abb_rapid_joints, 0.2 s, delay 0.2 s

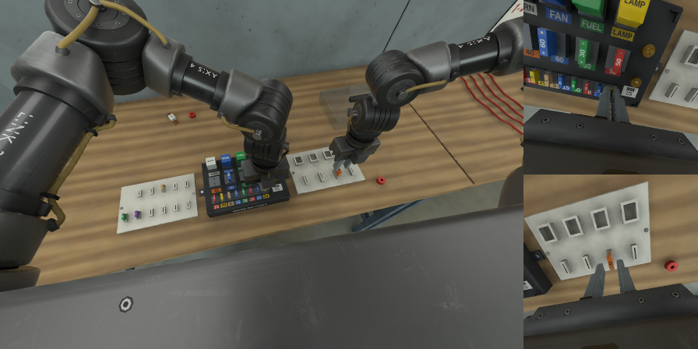R joints 101 45 -122 128 -66 -9 -14, 398 -302 67, 0 0 -100, 7 -100 0, 23. L joints 97 -13 -112 104 -66 1 30, 368 -60 64, 0 0 -100, 7 -100 0, 4. Torso joints 747. Base. Camera 113 -10 604, 48 -8 -88, -16 -99 0
T_ROB_R: MoveAbsJ [100.9,44.8,-122.3,128.1,-65.9,-8.5,-14.5], vmax, fine, tool0;
T_ROB_R: g_MoveTo 22.7;
T_ROB_L: MoveAbsJ [97.0,-13.3,-111.8,103.8,-65.7,1.0,30.1], vmax, fine, tool0;
T_ROB_L: g_MoveTo 4.1;
Set_torso [746.7];
Set_base [0.0,0.0,0.0];

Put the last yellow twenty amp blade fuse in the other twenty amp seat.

T_ROB_R: MoveAbsJ [100.9,44.9,-122.2,127.6,-65.9,-8.1,-15.0], vmax, fine, tool0;
T_ROB_L: MoveAbsJ [95.0,-13.7,-113.4,102.1,-64.8,-0.2,28.8], vmax, fine, tool0;
T_ROB_L: g_MoveTo 0.1;
Set_torso [745.2];
